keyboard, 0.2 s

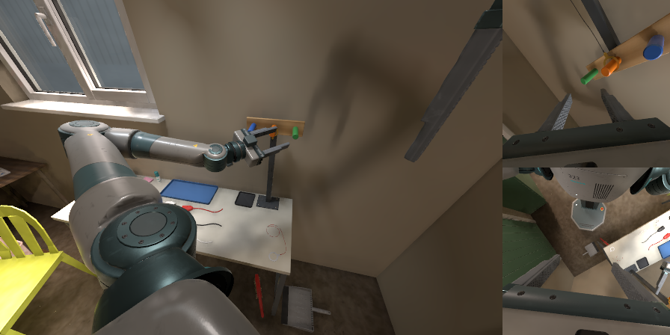R 235 97 114, 0 100 0, -61 0 79, 128. L 106 282 575, 84 0 55, -50 -42 76, 72. Camera 1603, 0 59 81, 100 0 0

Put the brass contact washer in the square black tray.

L> a4 f6 w6 i4 q5 l5
